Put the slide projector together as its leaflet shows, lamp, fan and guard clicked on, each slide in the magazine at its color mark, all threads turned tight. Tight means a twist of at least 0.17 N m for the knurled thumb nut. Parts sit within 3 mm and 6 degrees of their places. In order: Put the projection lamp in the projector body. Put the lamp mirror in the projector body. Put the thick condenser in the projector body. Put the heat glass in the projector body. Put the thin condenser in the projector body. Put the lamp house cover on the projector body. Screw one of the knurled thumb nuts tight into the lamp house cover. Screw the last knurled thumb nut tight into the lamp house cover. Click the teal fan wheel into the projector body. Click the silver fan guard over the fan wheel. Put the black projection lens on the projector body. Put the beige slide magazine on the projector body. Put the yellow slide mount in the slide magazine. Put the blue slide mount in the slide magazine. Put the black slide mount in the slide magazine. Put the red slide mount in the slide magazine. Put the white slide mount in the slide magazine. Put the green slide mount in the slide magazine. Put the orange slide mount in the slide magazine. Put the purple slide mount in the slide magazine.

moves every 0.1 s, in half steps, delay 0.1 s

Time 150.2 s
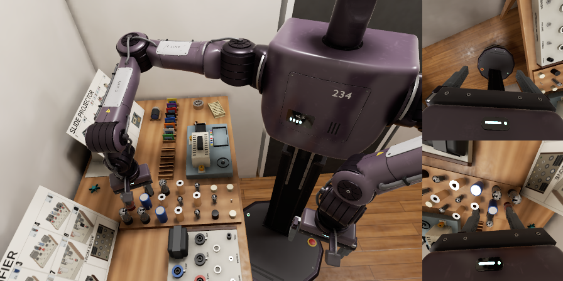C546 R431675366499600508405501468060e446584429 L562666318500600500408500538110e599532303

R410492544505504503500
R411492546505504503500
R411490546504506502500
R408490546504506502500
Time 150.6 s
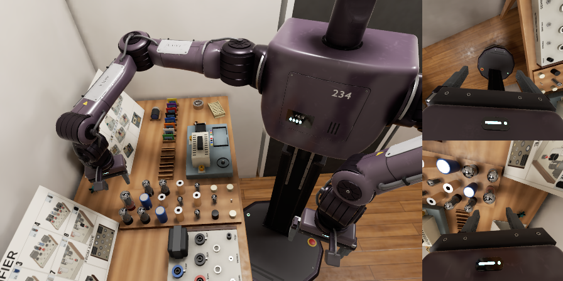C546 R408673378498599512404502472060e446584430 L562666318500600500408500538110e600532303

R408490546504504505500e491492473 Le496502501
R408492546504504505500
R409490543504506505500
R416492545505506503500
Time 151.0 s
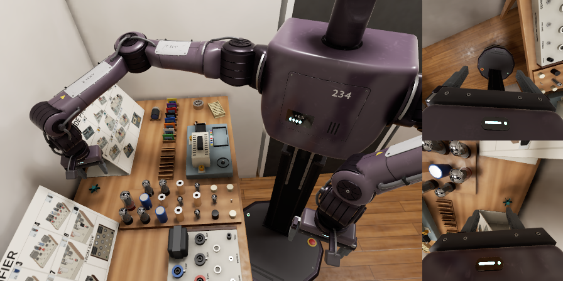C546 R390672386497599514403501475060e444583424 L562666318500600500408500539110e599532304

R422492540505504503500
R443494528e492498439
R465494518503502503500e497500451
R485492510e499502470
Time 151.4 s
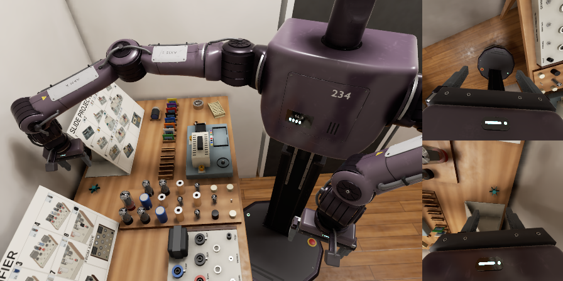C546 R376671393496599517402500478060e442583413 L562666318501600500408500539110e600532304

Re499502486
hold
hold
R504512502
